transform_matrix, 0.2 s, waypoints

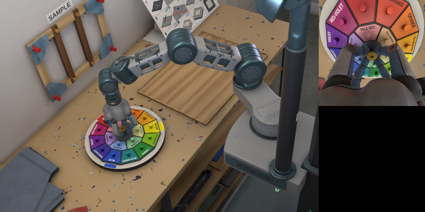R 570 258 65, 0 0 -100, -92 -39 0, 26, tips 0 -22 158, 23 0 158, 0 23 157, -23 0 158. Base. Camera -376 1017 1388, 48 -50 -72, -80 -58 -13
matrix: 0.388 -0.922 -0.003 0.570 -0.922 -0.388 -0.002 0.258 0.000 0.003 -1.000 0.065; gripper: 0.026; thumb: 0.000 -0.022 0.158; index: 0.023 0.000 0.158; middle: 0.000 0.023 0.157; ring: -0.023 0.000 0.158
base: 0.000 0.000 0.000

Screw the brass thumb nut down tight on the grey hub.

matrix: 0.273 -0.962 -0.003 0.570 -0.962 -0.273 -0.002 0.258 0.001 0.004 -1.000 0.062; gripper: 0.025; index: 0.021 0.000 0.157; middle: 0.000 0.022 0.157; ring: -0.022 0.000 0.157
